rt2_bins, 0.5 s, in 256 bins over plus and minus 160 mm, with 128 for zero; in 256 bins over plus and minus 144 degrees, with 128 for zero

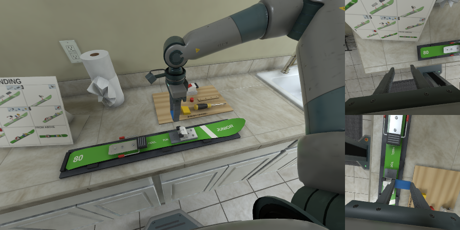R 511 -119 123, 1 0 -100, 100 0 1, 51. L 440 483 282, 0 0 -100, 1 -100 0, 56. Base. Head -14 46. Camera 133 -17 524, 67 -16 -72, -23 -97 0

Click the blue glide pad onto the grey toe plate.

0 98 143 86 128 128 129 173 128 128 128 128 128 128 144 128 128 128 128 128
